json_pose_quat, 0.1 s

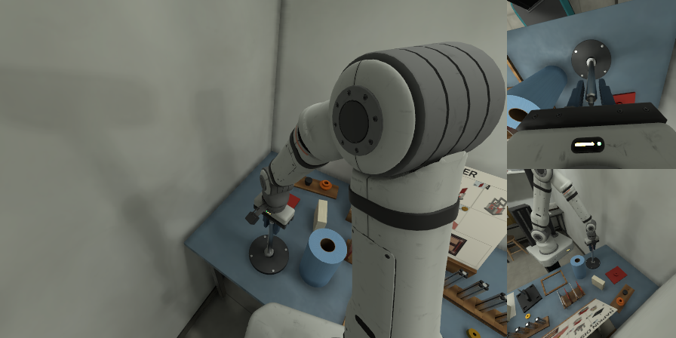R 372 230 198, 0 0 -100, 39 92 0, 28. Base. Camera 1 174 829, 67 21 -71, 30 -95 0
{"arm": {"position": [0.372, 0.230, 0.198], "rotation": [0.000, -0.197, -0.980, 0.000], "gripper": 0.028}, "base": [0.000, 0.000, 0.000]}

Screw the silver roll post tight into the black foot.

{"arm": {"position": [0.372, 0.230, 0.197], "rotation": [0.000, 0.054, -0.999, 0.000]}}
